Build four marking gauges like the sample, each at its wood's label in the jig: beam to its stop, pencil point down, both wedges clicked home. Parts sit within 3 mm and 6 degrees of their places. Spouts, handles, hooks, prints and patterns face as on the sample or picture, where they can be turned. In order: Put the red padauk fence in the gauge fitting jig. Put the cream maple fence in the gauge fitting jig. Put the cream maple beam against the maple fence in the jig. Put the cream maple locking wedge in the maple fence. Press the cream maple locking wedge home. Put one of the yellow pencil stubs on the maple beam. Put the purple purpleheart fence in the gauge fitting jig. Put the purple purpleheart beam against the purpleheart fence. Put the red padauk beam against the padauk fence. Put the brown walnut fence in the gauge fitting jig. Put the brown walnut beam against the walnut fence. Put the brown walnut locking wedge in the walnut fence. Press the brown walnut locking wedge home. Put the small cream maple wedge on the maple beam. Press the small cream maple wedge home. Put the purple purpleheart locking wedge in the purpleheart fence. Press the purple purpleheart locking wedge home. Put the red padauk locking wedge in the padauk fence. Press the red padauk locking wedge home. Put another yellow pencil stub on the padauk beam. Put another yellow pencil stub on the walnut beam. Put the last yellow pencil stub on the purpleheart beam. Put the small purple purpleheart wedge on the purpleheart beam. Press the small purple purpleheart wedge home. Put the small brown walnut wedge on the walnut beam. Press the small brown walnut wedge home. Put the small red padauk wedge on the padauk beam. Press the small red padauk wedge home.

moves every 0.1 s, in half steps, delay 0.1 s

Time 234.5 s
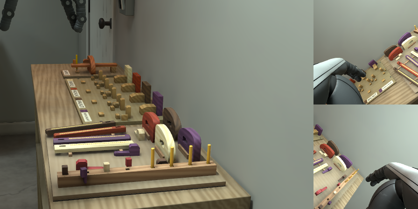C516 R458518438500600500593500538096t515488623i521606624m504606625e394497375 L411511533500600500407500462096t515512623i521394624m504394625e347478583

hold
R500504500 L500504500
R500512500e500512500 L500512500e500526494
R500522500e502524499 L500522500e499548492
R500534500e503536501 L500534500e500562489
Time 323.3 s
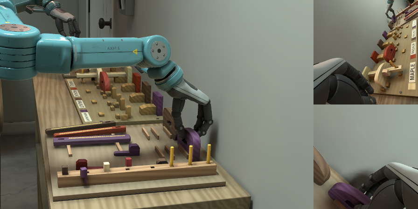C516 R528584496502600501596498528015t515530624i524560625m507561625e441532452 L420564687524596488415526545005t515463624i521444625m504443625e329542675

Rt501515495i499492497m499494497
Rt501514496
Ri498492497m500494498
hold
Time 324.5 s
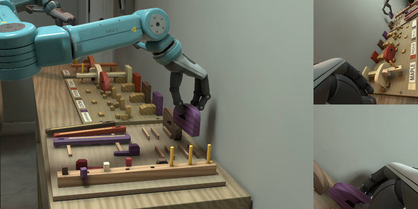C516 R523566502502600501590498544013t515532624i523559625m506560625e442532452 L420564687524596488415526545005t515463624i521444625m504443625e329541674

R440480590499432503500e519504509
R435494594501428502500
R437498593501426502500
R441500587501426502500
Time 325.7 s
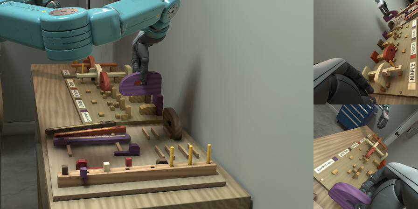C516 R495562545500600500458500591013t515532624i523559625m506560625e467524471 L420564687523596488415526545005t515463624i521444625m504443625e329542675

R474500541500426500500
R474500541500426500500
R472500542498426501500e543476573
R470500543498428501500e539474577
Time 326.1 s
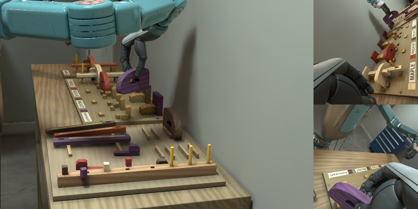C516 R489562553500600500417500556013t515532624i523559625m506560625e476520485 L420564687523596488415526545005t515463624i521444625m504443625e329541675

R472500542499428498500
R473508539499426498500
R473518539500428500500
R476536536500436500500
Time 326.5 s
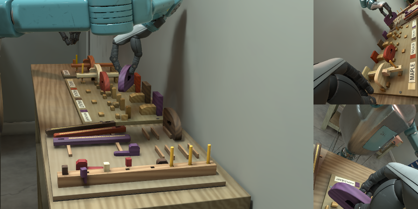C516 R483563562501600499400501506013t515532624i523559625m506560625e482517502 L420564687523596488415526545005t515463624i521444625m504443625e329542675

R480550530500448500500e513504562
R485548521500464500500
R490534513502478499500
R495516504502490499500
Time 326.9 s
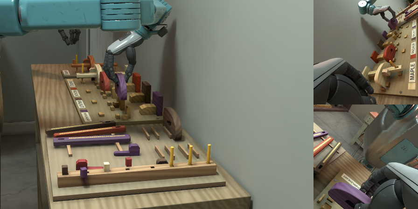C516 R479572567501600500404501473013t515532624i523559625m506560625e484518511 L420564687523596488415526545005t515463624i521444625m504443625e329542675

hold
R500500500
R500500500500500500500
hold
R502502499
R502508499500504500500
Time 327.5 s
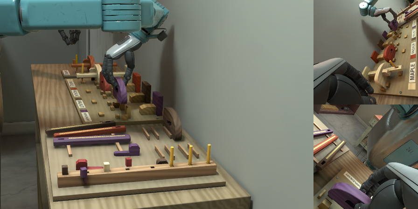C516 R479573568501600500405501470013t515532624i523559625m506560625e484519512 L420564687524596488415526545005t515463624i521444625m504443625e329542675

R502518499
R502528499
R502532499
R500530500
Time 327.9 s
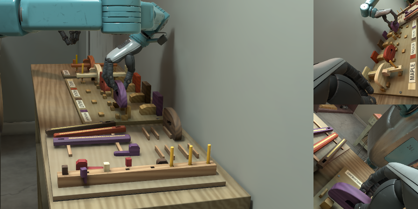C516 R479578568501600500404501472013t515532624i523559625m506560625e484521512 L420564687524596488415526545005t515463624i521444625m504443625e329542675

R500524500
R501520502
R501516502
R500512500
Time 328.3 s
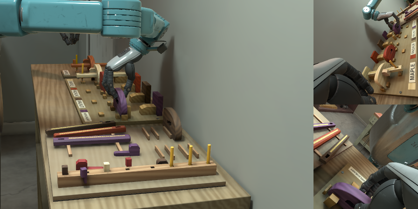C516 R480583568501600500404501472013t515532624i523559625m506560625e485522512 L420564687524596488415526545005t515463624i521444625m504443625e329542675

Rt501507498i500496499m500497499
R500502500t499500500i500499500m500499500
Rt500499500i500501500m500501500
Rt500499500i500502500m500502500
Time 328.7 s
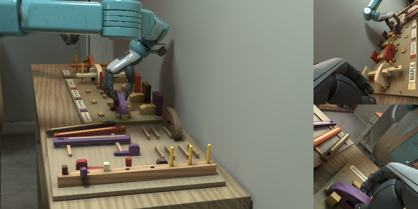C516 R480584568501600500404501472015t515530624i524560625m507560625e485523512 L420564687524596488415526545005t515463624i521444625m504443625e329542675

Rt500499500i500503500m500503500
Rt500498500i500503500m500503500
Rt500494500i500507500m500507500
hold
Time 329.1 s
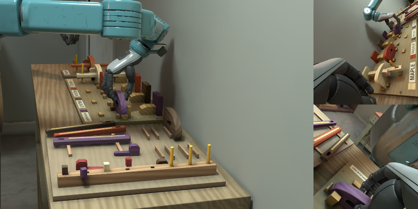C516 R480584568501600500404501472020t514529624i524563625m507564625e485523512 L420564687524596488415526545005t515463624i521444625m504443625e329542675

Ri500505500
hold
hold
hold
